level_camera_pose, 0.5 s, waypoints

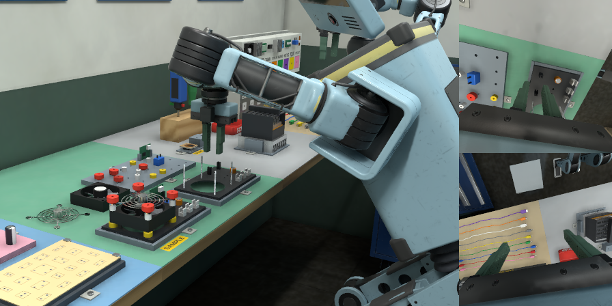R 336 197 1870, 0 100 0, -46 0 -89, 110. L -27 394 1381, 1 100 0, 89 -1 -46, 25. Base. Camera 470, 1 28 96, 100 -4 0
R584549717500600500454500411110 L493599595501600500589499454025 B500500500

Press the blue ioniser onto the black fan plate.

L457600605500600499589500454025
